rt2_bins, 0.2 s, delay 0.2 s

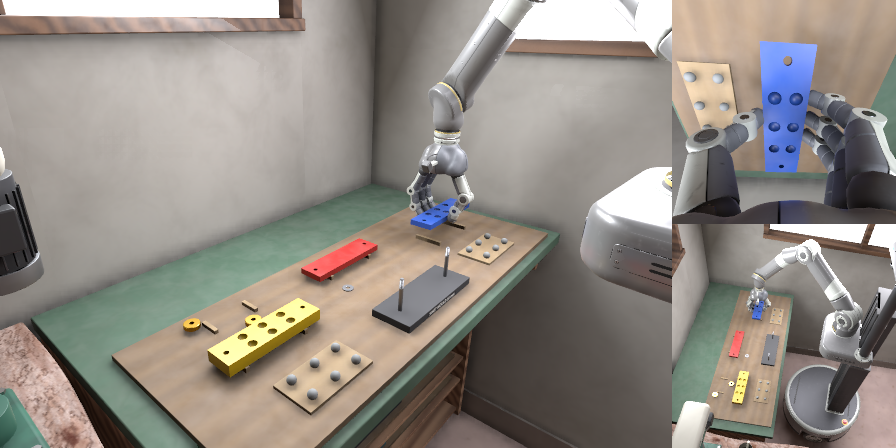R 602 -212 84, 0 0 -100, 100 10 0, 50, tips 0 -37 175, 30 36 178, 0 36 178, -30 36 178. Base. Camera -1 708 516, 67 -62 -40, -68 -73 0

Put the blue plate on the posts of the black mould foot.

0 114 163 135 128 128 128 196 128 128 128 128 128 128 128 128 128 128 128 128 128 128 128
